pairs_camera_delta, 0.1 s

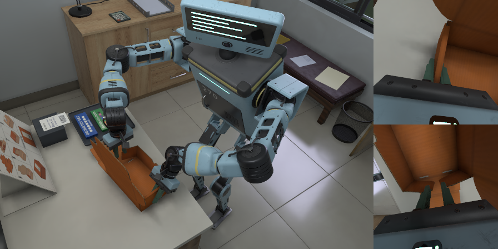R -276 116 1271, -7 70 71, -73 45 -51, 26. L -128 289 1191, -45 84 30, -69 -54 48, 10. Base. Camera 1081, 8 -70 -71

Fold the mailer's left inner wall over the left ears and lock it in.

R: position x=-1 y=+4 z=+2 rotation rx=+0.2 ry=+0.2 rz=-0.2 grip=+1 | L: position x=+0 y=+18 z=+13 rotation rx=-2.0 ry=-1.0 rz=+1.0 grip=-1 | base forward=+0 left=+0 turn_left=+0.0
